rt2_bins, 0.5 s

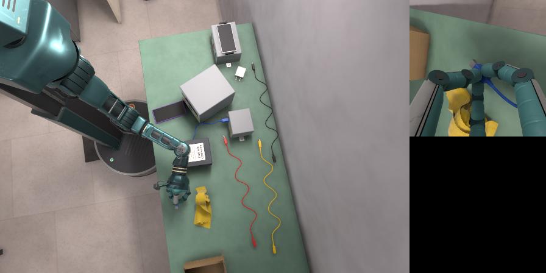R 484 -282 53, 12 -70 -71, -11 70 -71, 4, tips 0 -2 147, 13 7 150, -12 7 149. Base. Camera 586 -197 1253, -6 19 -98, 96 29 0

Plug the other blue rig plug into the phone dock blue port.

0 97 162 152 122 122 145 255 128 137 121 135 126 134 121 126 135 128 128 128
